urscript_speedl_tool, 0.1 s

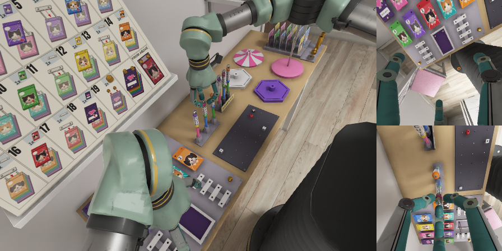R -17 511 502, 0 100 0, 30 0 -95, 19, tips 0 -18 147, 15 9 146, -16 9 146. L -91 443 109, 0 100 0, 60 0 80, 142, tips 0 82 147, 71 -41 147, -71 -41 147. Camera 699, -11 79 61, 99 14 0

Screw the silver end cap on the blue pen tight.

speedl(in_tool([-0.002, -0.006, -0.002, -0.01, -0.02, -2.09]), a=5) # right
rq_move(219) # right
set_thumb([0.000, 0.000, 0.000]) # right
set_index([0.000, 0.000, 0.000]) # right
set_middle([0.000, 0.000, 0.000]) # right
speedl(in_tool([0.000, 0.000, 0.000, 0.00, 0.00, 0.00]), a=5) # left
rq_move(0) # left
set_thumb([0.000, 0.000, 0.000]) # left
set_index([0.000, 0.000, 0.000]) # left
set_middle([0.000, 0.000, 0.000]) # left
